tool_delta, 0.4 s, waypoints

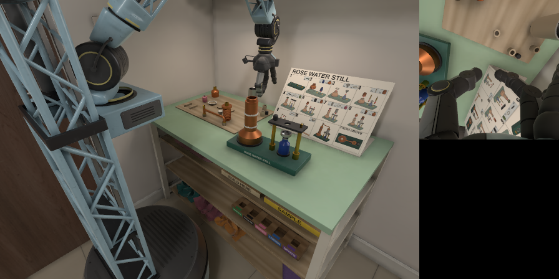R 236 352 1020, 0 100 4, 48 -3 88, 23, tips 0 -25 175, 30 122 159, 0 21 177, -30 121 160. Base. Camera 1285, -3 52 86, 100 5 0

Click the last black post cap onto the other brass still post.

R488584557499501467502t500501501i500502498m500502501r500503497 B500500500
